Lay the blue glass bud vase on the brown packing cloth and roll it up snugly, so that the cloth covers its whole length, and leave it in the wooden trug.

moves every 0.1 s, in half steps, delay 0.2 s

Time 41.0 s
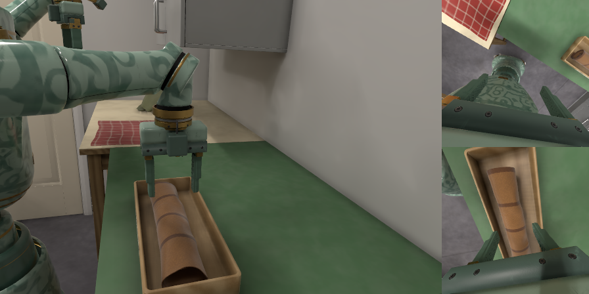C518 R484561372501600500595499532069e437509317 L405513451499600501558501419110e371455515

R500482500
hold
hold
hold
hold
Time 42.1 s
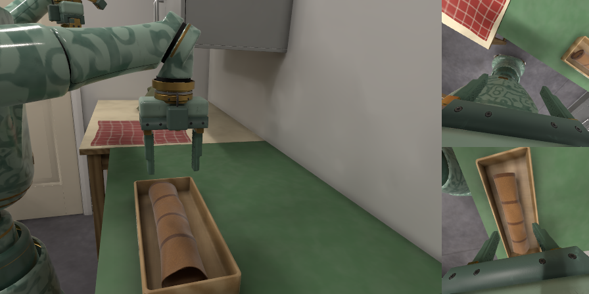C518 R484554372500600500595500532069e438509317 L405513451499600501558501419110e371455515

done
